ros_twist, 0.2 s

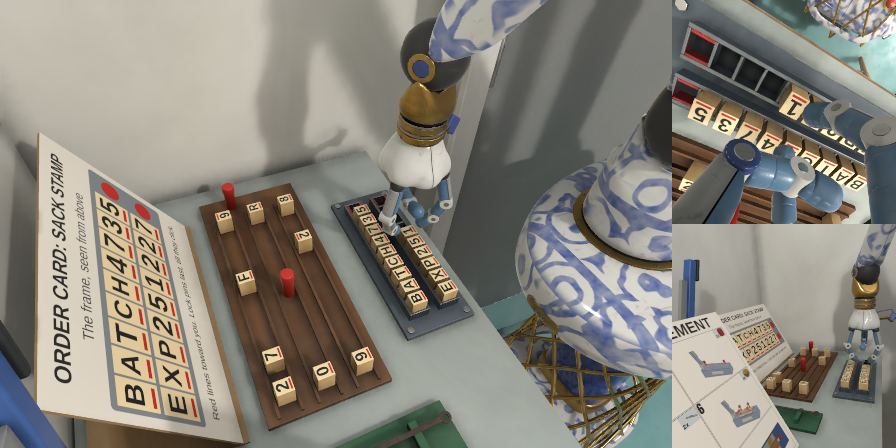R 330 -160 71, 1 -1 -100, 4 100 -1, 36, tips 0 29 102, 21 12 147, -21 12 147. Base. Camera 627 233 568, -29 -62 -73, -91 42 1

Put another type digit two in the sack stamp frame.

twist: {linear: {x: 0.163, y: 0.098, z: 0.072}, angular: {x: 0.00, y: 0.00, z: 0.00}}
gripper: {position: 0.036}
thumb: {thumb_x: 0.000, thumb_y: 0.000, thumb_z: 0.000}
index: {index_x: 0.000, index_y: 0.000, index_z: 0.000}
middle: {middle_x: 0.000, middle_y: 0.000, middle_z: 0.000}
cmd_vel: {linear: {x: 0.000, y: 0.000}, angular: {z: 0.00}}
